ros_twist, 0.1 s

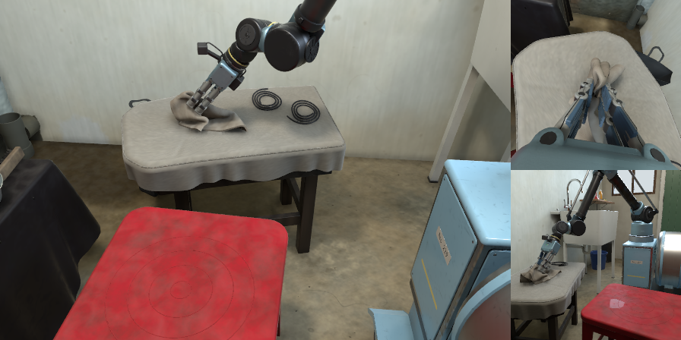R 653 755 548, 9 63 -77, 99 -15 0, 17. Camera -347 513 1084, 80 7 -60, 9 -100 0

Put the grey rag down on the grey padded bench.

twist: {linear: {x: -0.001, y: 0.001, z: -0.063}, angular: {x: 0.00, y: 0.00, z: 0.00}}
gripper: {position: 0.009}
